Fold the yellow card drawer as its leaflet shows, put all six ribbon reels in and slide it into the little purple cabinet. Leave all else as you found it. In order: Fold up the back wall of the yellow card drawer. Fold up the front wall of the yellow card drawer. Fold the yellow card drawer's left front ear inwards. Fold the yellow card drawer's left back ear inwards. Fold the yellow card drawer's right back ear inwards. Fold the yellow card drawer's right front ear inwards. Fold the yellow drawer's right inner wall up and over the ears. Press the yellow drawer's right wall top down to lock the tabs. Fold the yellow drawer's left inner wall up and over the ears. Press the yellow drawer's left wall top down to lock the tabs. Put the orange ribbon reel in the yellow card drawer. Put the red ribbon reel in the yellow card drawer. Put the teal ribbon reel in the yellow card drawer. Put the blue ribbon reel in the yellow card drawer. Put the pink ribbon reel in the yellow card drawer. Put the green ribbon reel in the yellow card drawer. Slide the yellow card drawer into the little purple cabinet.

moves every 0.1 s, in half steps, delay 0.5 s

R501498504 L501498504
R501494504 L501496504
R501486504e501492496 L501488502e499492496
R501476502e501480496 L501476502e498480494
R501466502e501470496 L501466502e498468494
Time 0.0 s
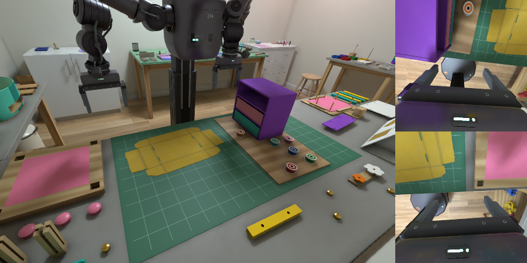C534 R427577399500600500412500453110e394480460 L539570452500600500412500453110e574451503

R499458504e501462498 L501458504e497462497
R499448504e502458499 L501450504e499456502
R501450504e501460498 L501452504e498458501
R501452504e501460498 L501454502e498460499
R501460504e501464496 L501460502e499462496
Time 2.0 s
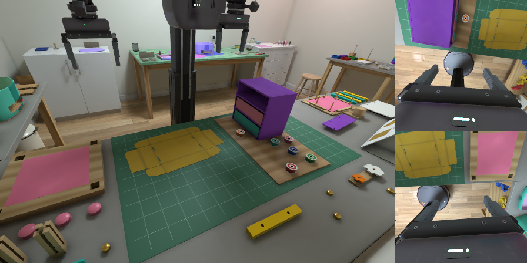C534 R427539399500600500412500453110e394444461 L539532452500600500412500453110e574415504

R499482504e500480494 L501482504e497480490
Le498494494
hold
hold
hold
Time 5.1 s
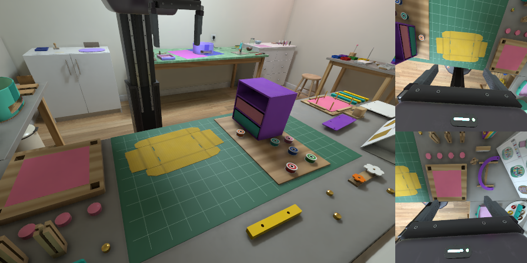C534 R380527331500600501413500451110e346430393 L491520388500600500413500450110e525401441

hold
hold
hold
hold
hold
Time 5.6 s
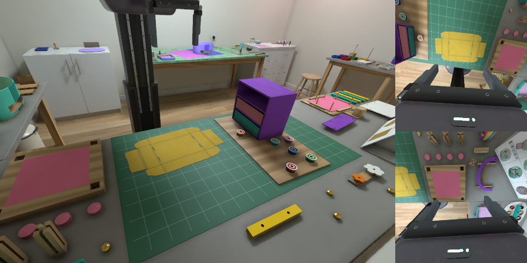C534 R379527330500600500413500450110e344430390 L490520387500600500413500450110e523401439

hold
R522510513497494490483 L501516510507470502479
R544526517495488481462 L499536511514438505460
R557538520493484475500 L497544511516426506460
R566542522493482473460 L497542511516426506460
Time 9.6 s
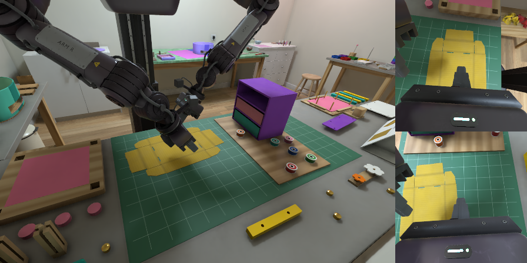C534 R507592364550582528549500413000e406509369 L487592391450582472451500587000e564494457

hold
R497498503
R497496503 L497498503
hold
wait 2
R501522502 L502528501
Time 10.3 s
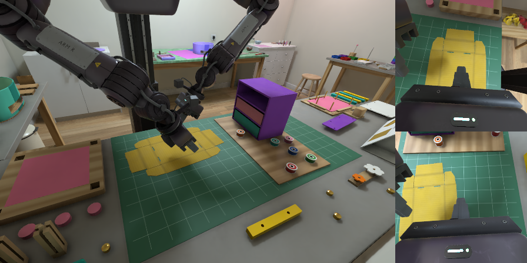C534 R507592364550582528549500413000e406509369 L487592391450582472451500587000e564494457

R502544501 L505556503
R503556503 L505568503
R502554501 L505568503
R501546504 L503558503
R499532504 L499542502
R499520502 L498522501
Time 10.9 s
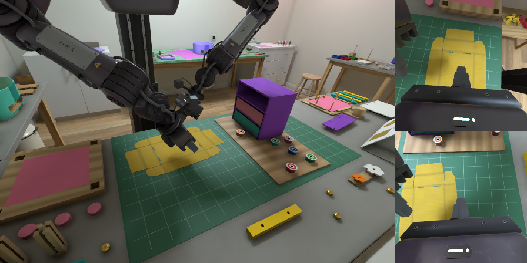C534 R507594364550582528549500413000e407509370 L487594391450582472451500587000e563495457

R498510501
R498504501
hold
hold
hold
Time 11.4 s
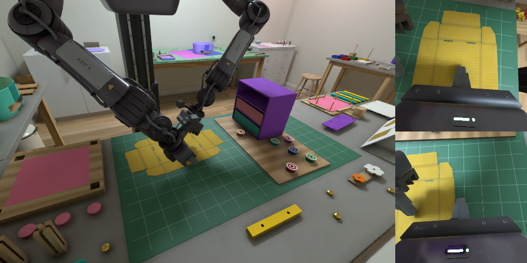C534 R508607364550582528549500413000e414512373 L488611392450582472451499587000e557503455

R497508503 L500506506
R495516505 L500508508
R493512512
R490502517
R492498515
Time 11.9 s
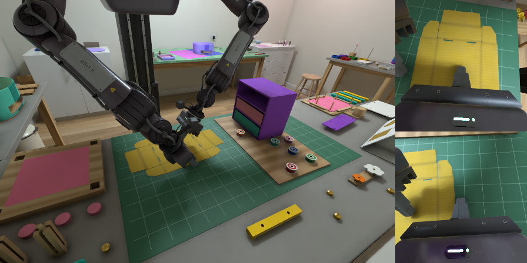C534 R508609364550582528549500413000e416512374 L487611392449582472451500587000e557503455

R494494508
R496490507 L502508506
R498488507
R496484507
R494478510
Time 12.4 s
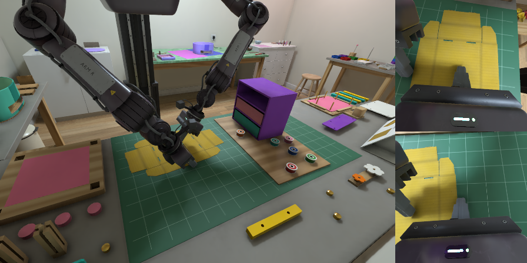C534 R506611366550582527548499413000e415514375 L487611392449581472451500587000e557503456

R493476512
R493478512
R500492500
R510508485
R512522482
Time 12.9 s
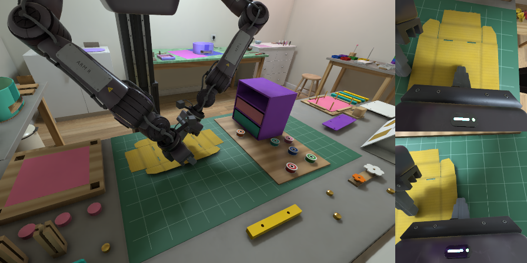C534 R506608367550582527548499413000e412513374 L487611392449581472451500587000e557503456

R507528488
R501518496
hold
hold
R492498510
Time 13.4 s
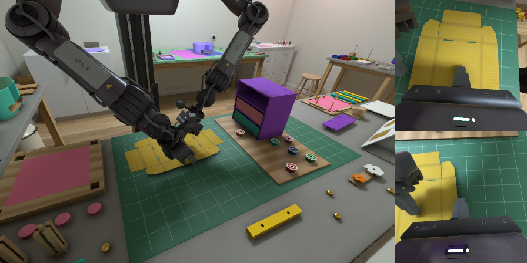C534 R507607366550582528549500413000e412513374 L487611392449582472451500587000e557503456

R489496520
R488486518
R493476512
R492474515
R491474519
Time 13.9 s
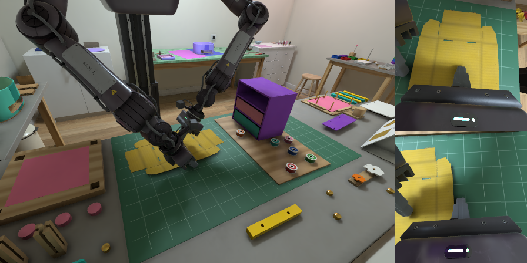C534 R507610365550582528549500413000e416513375 L487611392449581472451500587000e557503456

R486476524e475494492
R482478532
R477490539
R475502544
R473514547
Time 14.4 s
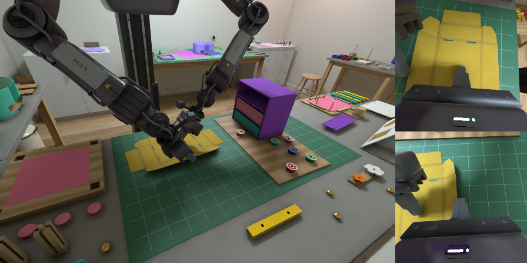C534 R505606368550582527548499412000e409514374 L487611392449581472451500587000e557503456

R477516539
R483520529
R487522522
R492518515
R496508507
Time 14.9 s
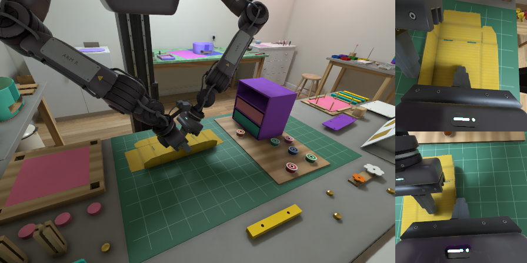C534 R501602376550582527548499413000e401514374 L487611392449581472451500587000e557503456

R499486498
R504466491
R508450490
R503450497 L501504504
R486480524 L501490504
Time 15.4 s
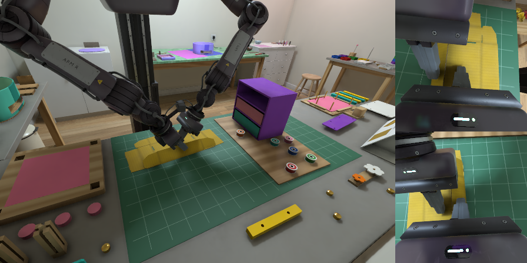C534 R498606382551582528549500413000e397516377 L487611392449581472451500587000e557503456

R468516552 L499474511e513482501
R467544556 L477472539e516486514
R477558539 L458484573e513500532
R487560522 L448492591e509508541
R496548507 L449494588e504510538
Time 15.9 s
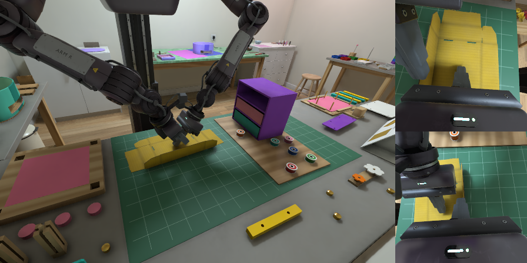C534 R499596380550582528549500413000e395513374 L488611392450582472451500587000e557503456

R501528502 L456508576e497514528
L467520554
L480518532
L492508515
hold
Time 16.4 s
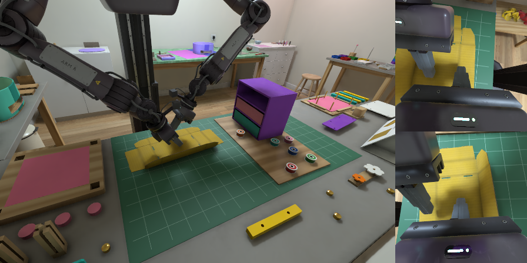C534 R493610391550582528549500413000e391517380 L479606408450582472451500587000e561501462

hold
L501500502
hold
hold
hold
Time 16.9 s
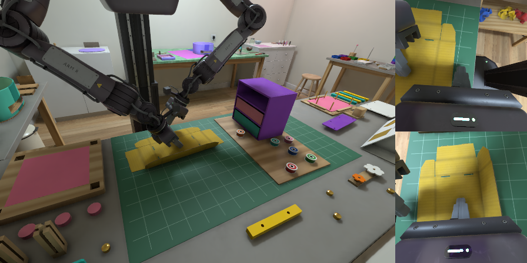C534 R493611391551581528549500413000e393518380 L473609418450582472451500587000e559505467

hold
L502500499
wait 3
L498508494498502501500
R499510502 L498516486
L504512482
L508502483
R500500500500500500500 L498504501500500500510
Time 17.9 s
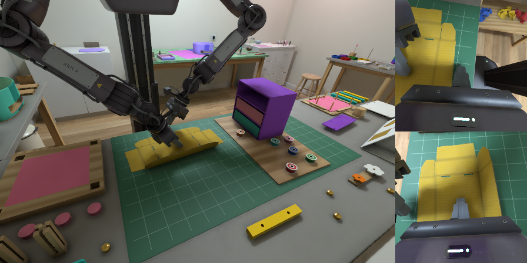C534 R493611391551581528549500413000e393518380 L473609418450582472451500587000e559505467

L500500500500500500505
hold
hold
L499500502
R499492502 L499492502
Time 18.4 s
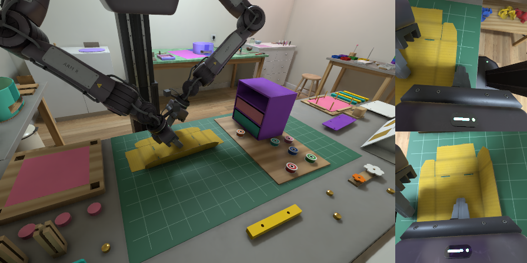C534 R493611391551581528549500413000e393518380 L473611417450582472452500588000e558506466

R499476502 L499476502
R498474499 L499474502
R495498495498500501500 L493498506
R493520496499502502500 L491514506
R496528499
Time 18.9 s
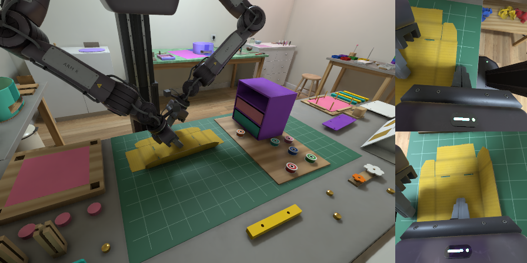C534 R493610391551581528549500413000e392518380 L473611417450582472452500588000e558506466

R498522501
hold
hold
hold
hold
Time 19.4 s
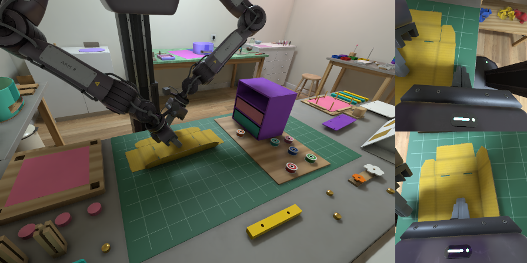C534 R492610390550582527548500412000e391517380 L472609418450582472452500588000e559505467

L503508497
L506514492
L507510488
L510502485
L510500485499498498500
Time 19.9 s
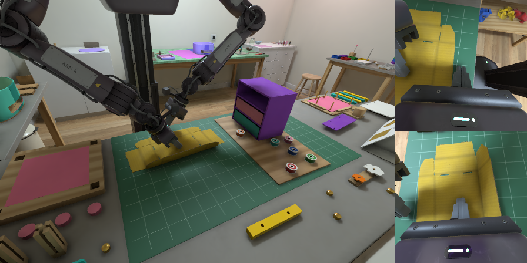C534 R492611390551582528548500412000e392518380 L472609418450582472452500588000e559506467

L507496488
L501492496
L501488496
L503482495
L504478493
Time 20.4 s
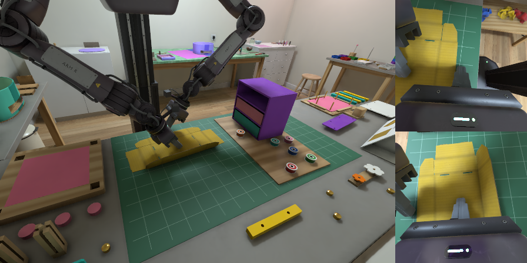C534 R492611390551582528548500412000e392518380 L473611415449582472452500588000e558506466

L506476490
L505478488
L499492502
L490508517e496504501
L487522520
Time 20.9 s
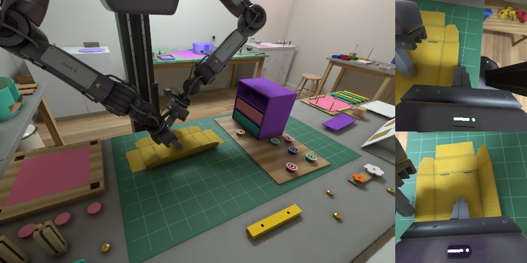C534 R492611390551582528548500412000e392518380 L474608415450582473452500587000e559505466

L491530513
L498520507
hold
L501500502
L500500500
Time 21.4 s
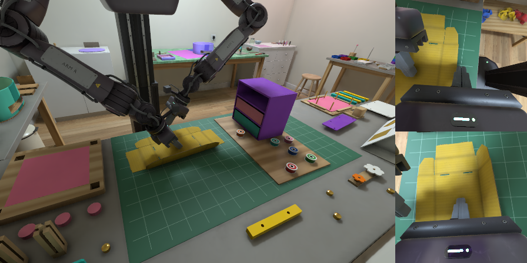C534 R492611390551582528548500412000e392518380 L473607416450582472451500587000e560504466

hold
L506498490
L512496482
L510486483
L506476490
L509472487
L510474483
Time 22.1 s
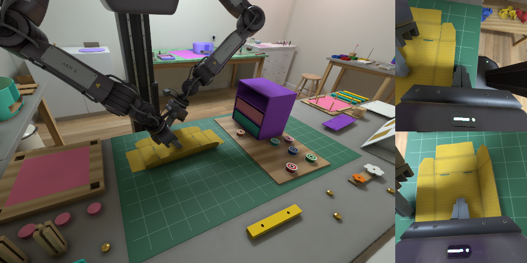C534 R492611390551582528548500412000e392518380 L473611417450582472451500587000e558506466

L514476476
L516478469
L523488461
L526500458e500492477
L529512455
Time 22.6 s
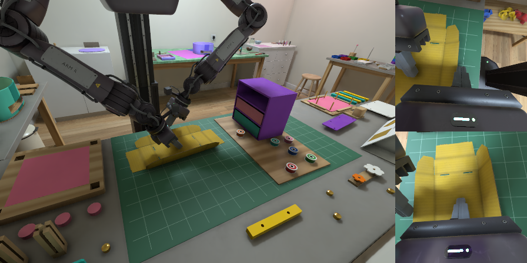C534 R492611390551582527548500412000e392518380 L474607414450582473452500588000e560504465

L523518461
L516518473
L511518480
L508516490
L503506497
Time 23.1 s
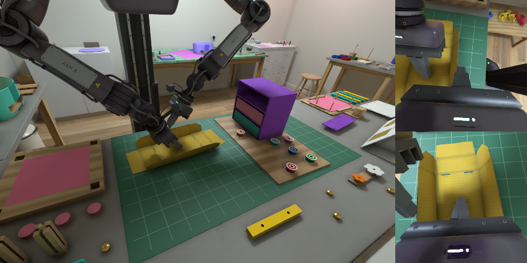C534 R492611389551582527548499412000e392518380 L478602407449582473452499588000e561500463

L498486507
L493464514
L493448514
R494510508501498502540 L498448517
R494498508501498502540 L525470539501500498500
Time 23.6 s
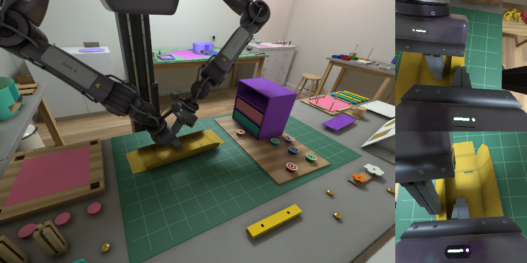C534 R492611389551582527548499412000e392518380 L482606399450582472451500587000e559502459

R493484506499500502540 L554492562503502495500e531466548
R485482500497500505540 L567500579503502495500e531462560
R476488494498500507540 L566502584503500495500e527462569
R470496489496500507530 L555506589e519466570
R470498487496500507500 L539508585
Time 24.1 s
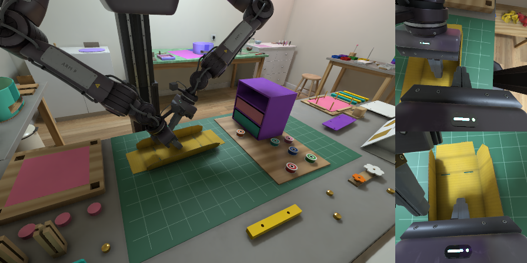C534 R492611389551582527548499412000e392518380 L481597402450582472451500587000e563498463

R470504489497500505500 L518506553
R475510490497500505500 L503502518
R486520493
R495524497
R499516502
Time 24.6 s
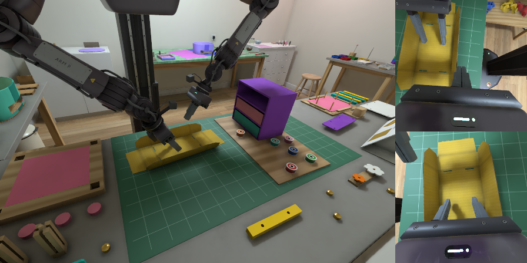C534 R488608388547585526548500412059e388516379 L498597422453585474452500588000e571488480

hold
hold
hold
hold
hold
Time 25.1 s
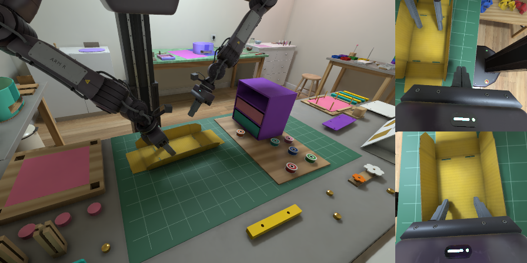C534 R483611386544587524548500412061e387515379 L501597429453585474452500588000e572486485

L507534502501498496500
L516566500502496493500
L526560489
L535536476
L536516465502500499500
L532504458
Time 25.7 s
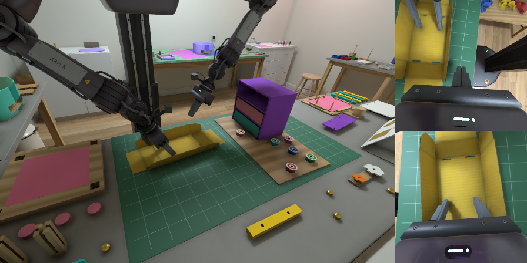C534 R483611386544586524548500412061e387515379 L501597429453585474452500588000e572486485

L520494449e499498465
L507490440e497500457
L492490430
L478494427
L455496450
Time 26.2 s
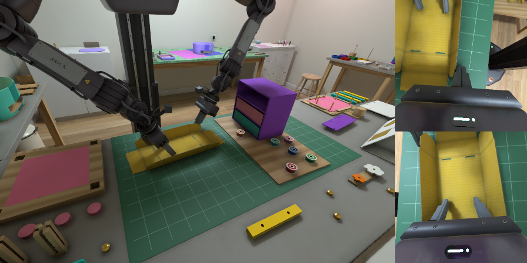C534 R483611386544587524548500412061e387515379 L508610424456586475450500587000e569492479

L438500477
L432504500
L438506508
L463504508
L492500502
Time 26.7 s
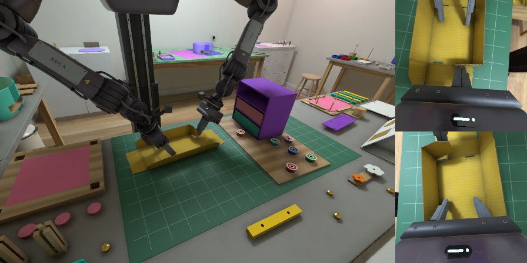C534 R483611386544587524548500412061e387515379 L508608407456587475450500587000e567493468

L533496499e511484501
L568488498e522470513
L575470511e531460529
L563454520
L544444511
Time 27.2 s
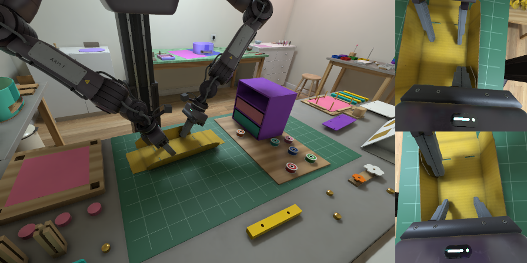C534 R483611386544586524548500413061e387515379 L494609405457587475450500587000e563499464

L528444488
L531466454
L544490424
L551502412e485502438
L555506413e482502434
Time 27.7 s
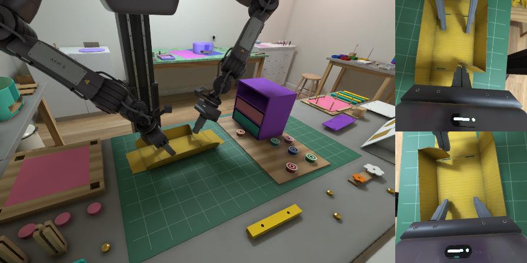C534 R483611386544586524548500413061e387515379 L508603407457587475450500587000e569491469

L558508422e480504441
L556508437e480506449
L534504464
L512500491
hold
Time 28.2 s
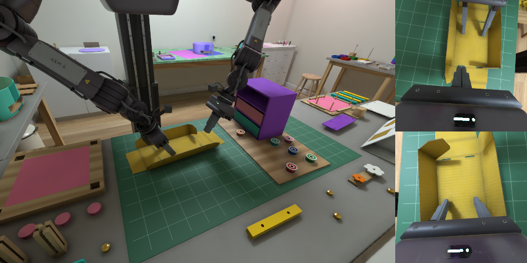C534 R483611386544587524548500413061e387515379 L519596393456586475450500587000e569487464

hold
L503536505
L505568511
L500562529
L494536541
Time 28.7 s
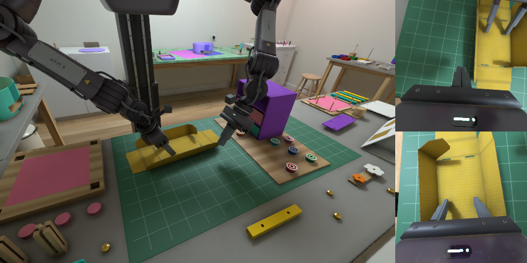C534 R483611386544586524548500413061e387515379 L530597379456586475450499587000e566487454

L487516551
L477504552
L464496545
L450494536
L433494526e503500510
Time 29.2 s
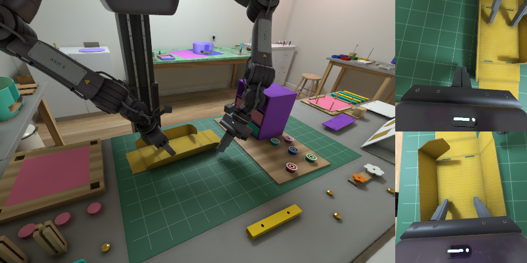C534 R483611386544586524548500413061e387515379 L530607382456586475450499587000e563493453

L424496516e495506497
L432496487500500500500e486512479
L449500458e477516461
L466502441
L478504442
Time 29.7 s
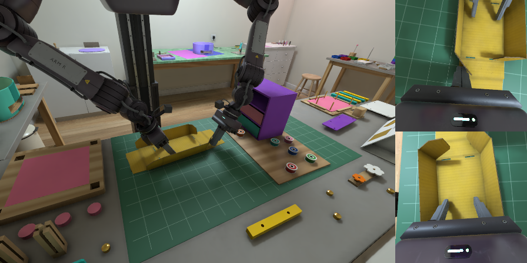C534 R483611386544587524548500413061e387515379 L523609394457587475450500587000e566493462

L488502464
L498500494
L515496533
L532490564
L544472565
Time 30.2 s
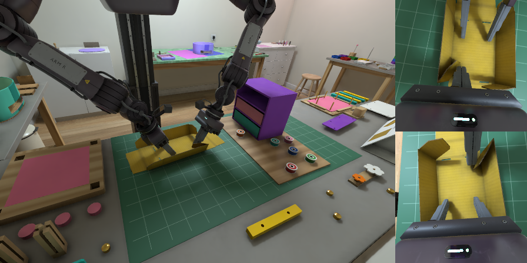C534 R483611386544586524548500413061e387515379 L507609389457587475450500587000e561497455

R499510504 L546452548
R499496504 L528440534
R499474504498500501460 L500442525500500500540e522464529
R499442502500500500460 L459462503500500500540e505484497
R497424497499500498460 L427486482500500500540
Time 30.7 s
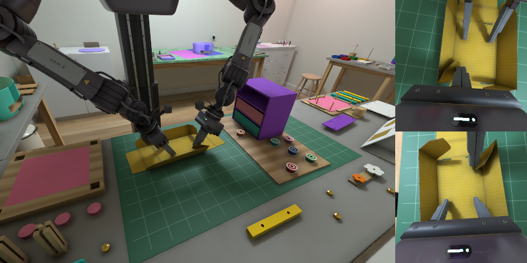C534 R483611386544586524548500412061e387515379 L509608391457587475450500587000e563496457

R495436472501498496500 L417508475500500500540
R492460446503498495460 L427526476500500500540
R494482425505498495462 L458552484500500500533
R495498419505498495500 L486570495
R496504414504498493500 L499568504e472532481
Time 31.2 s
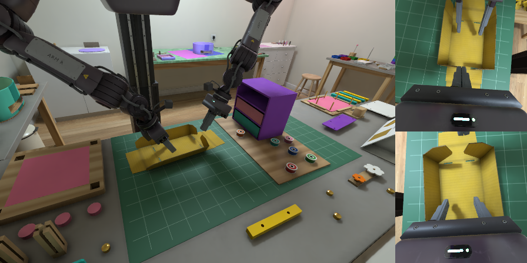C534 R483605386543587524548500412061e385513377 L512595398457587474450500586000e570487467

R496506416502498493500 L501550504
R497506420 L501526502
R497506428501500498500
R499506457
R500502484
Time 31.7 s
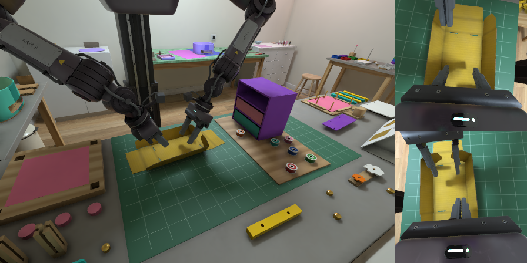C534 R482595371547584526549500413000e383508373 L497605393457587475450500586060e562497458

hold
hold
R492536500500502500500
R484568500500504500500
R473560514
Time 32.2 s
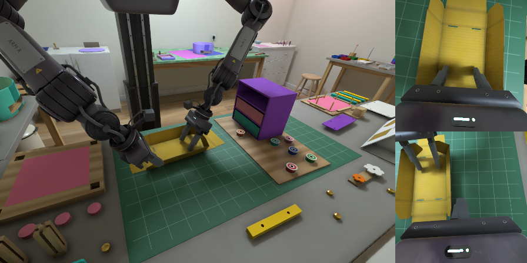C534 R481597351550582529550500413000e391506368 L497611393456586475450500587060e560499456

R466536526
R462516537
R466504544
R479492553
R492486562
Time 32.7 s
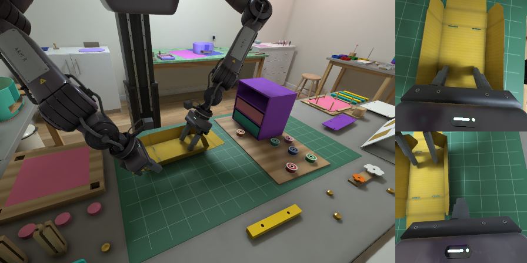C534 R479605351550582528549500413000e394508369 L497611393456586475450500587060e560499456

R508488570e474500511
R522492573
R543496553
R563500525
R569506502
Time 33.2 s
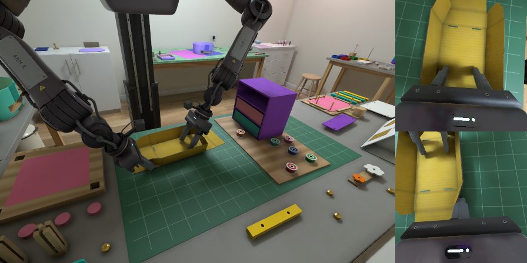C534 R471609361550582528549500413000e383510374 L497611393456586475450500587060e560499456

R561512494
R536508495
R506500498
R463492502
R428482501
